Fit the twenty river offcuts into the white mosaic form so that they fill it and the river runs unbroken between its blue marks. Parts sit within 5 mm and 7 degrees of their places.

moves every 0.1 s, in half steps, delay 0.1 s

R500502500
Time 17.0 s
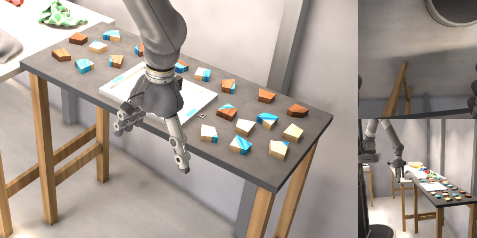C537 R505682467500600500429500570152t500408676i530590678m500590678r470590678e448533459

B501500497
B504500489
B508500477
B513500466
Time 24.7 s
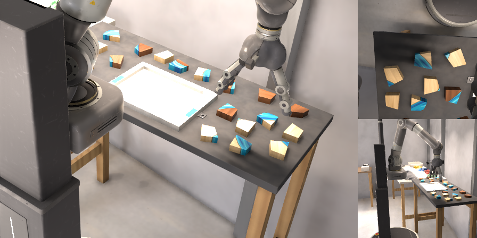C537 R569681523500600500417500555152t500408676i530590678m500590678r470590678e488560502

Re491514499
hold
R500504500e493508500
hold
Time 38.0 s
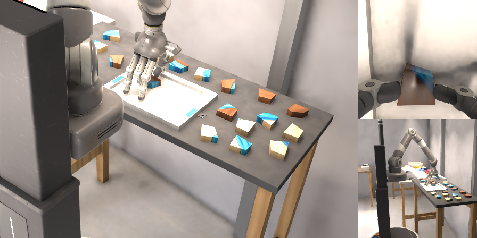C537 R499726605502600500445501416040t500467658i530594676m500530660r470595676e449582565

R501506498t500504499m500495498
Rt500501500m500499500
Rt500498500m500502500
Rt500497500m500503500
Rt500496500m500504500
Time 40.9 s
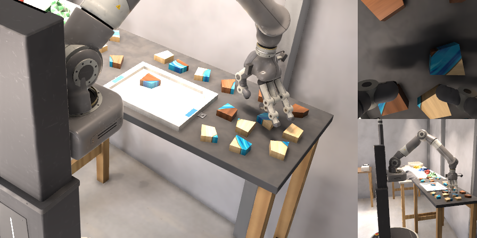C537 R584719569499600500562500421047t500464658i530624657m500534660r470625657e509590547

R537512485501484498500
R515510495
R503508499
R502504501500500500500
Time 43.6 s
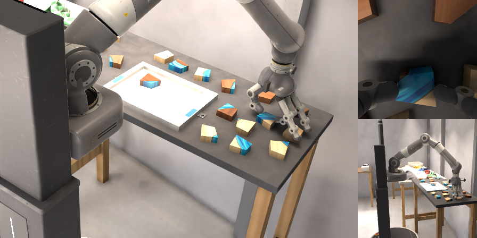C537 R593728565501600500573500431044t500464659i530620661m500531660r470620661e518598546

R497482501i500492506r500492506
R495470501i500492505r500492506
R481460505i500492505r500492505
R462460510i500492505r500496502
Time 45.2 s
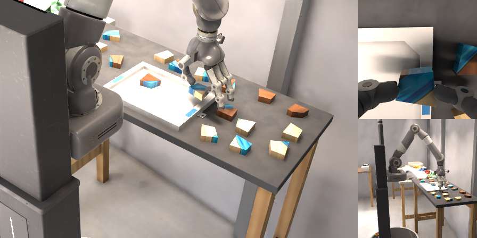C537 R533716583501600500579499439044t500464658i530594676m500531660r470597675e479572545

R402502528499494502500
R402502528500494500500
R404502529502494501500
R404504529501494503500
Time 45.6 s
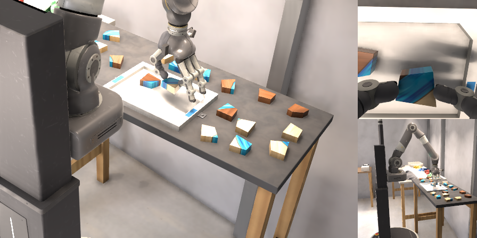C537 R515716588501600500581499442044t500464658i530594676m500531660r470595676e471570545

R413508525
R428510520500496500500
R452510514
R477510507
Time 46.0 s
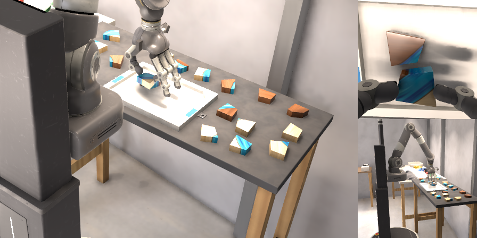C537 R495717594501600500583499445044t500464658i530594676m500531660r470595676e463569545

R492508502
R497506501
hold
hold
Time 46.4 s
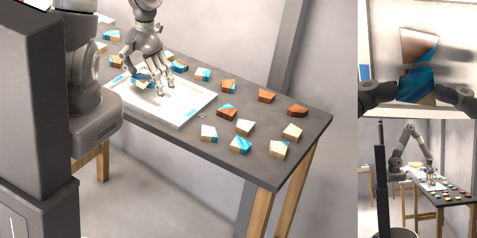C537 R492718595501600500584499445044t500464658i530594676m500531660r470595676e462569546

hold
R504506500
R506510501502500501500
R504514500
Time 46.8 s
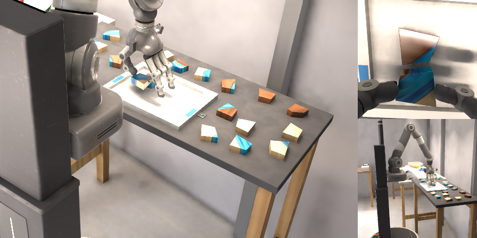C537 R493719595501600500584500445044t500464658i530594676m500531660r470595676e463569547

R501514498
R501514498
R501514498
R501514498
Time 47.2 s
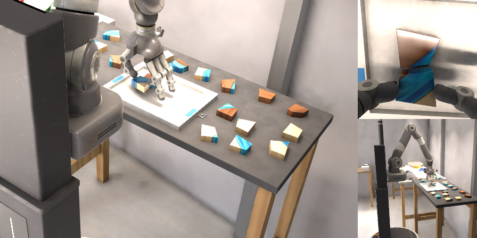C537 R493722595500600501584500445044t500464658i530594676m500531660r470595676e464571549

R500514500
R500516500
R499518502
R499514502
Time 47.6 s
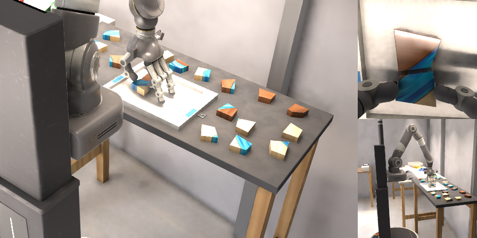C537 R493725595500600501584500445044t500464658i530594676m500531660r470595676e465572551

R499508502
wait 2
Rt500505498m500493497
Rt500502499m500497499
Rt500499501m500501500
R501496498
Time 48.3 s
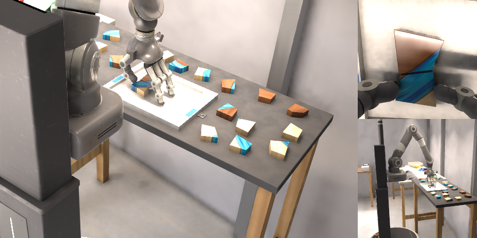C537 R493726595500600501584500445044t500464658i530594676m500531660r470595676e465573552

R501488498500498500500
R505480503500494500500i500504498m500502500r500504498
R514476508500486500500t500501498i500513494m500503500r500513493
R533476519500466500500i500520489r500518489
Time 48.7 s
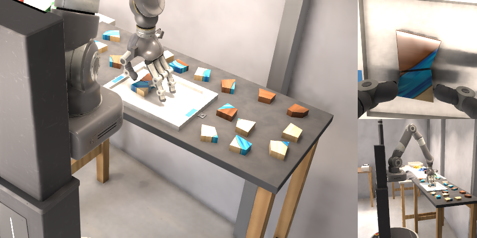C537 R494722595500600501585500448046t500463659i530596675m500532660r470597675e465571550

R552480531500444500500t500500499r500518488
R569488541497428501500i500515490r500515489
R578494549497418501500i500512491r500512491
R582500551500412500500i500509493r500507495
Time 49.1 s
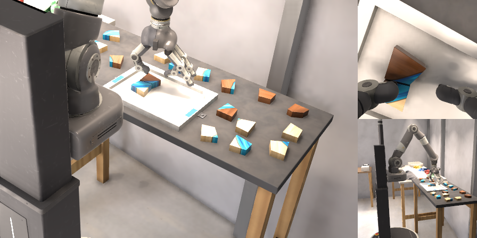C537 R506718603500600500600500491047t500464658i530618663m500534660r470618662e471572550

R581502548502412501500i500505496r500505497
R582502546500414500500
R583502549501414498500
R581504548501414498500
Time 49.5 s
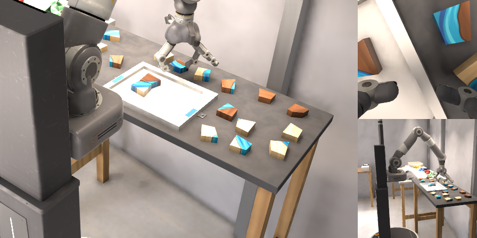C537 R524718614500600499583501555048t500464658i530624658m500534660r470624657e486579554

R579504547500414500500i500501499r500501499
R572508543502422501500
R560512536503436499500
R538512522501458498500
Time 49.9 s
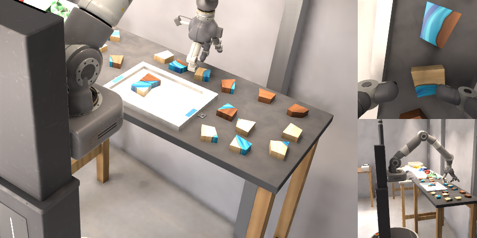C537 R542719624499600500531501595048t500464658i530623658m500534660r470623658e502592557

R519512511501480498500
R506508506501492498500
R500504500
R498504499
